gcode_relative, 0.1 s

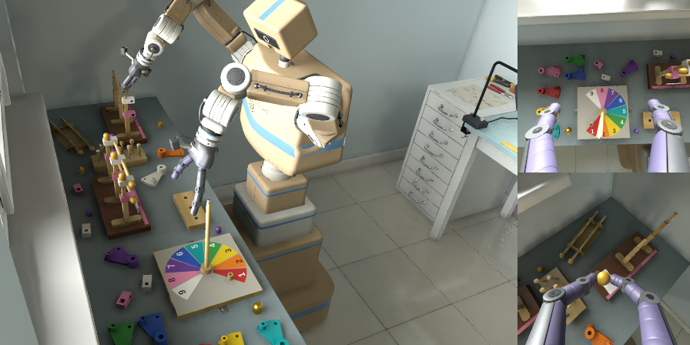R 476 -370 238, 39 -38 -84, -69 -72 0, 16, tips 0 -16 145, 0 16 146. L 498 377 313, 37 0 -93, 0 -100 0, 126, tips 0 75 146, 0 -74 147. Base. Camera 789 1264 1051, -40 -71 -58, -90 43 9

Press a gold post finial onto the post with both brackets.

T1 G91 G1 X0.0 Y-0.7 Z-0.8 A0.0 B0.0 C0.0 S0.4
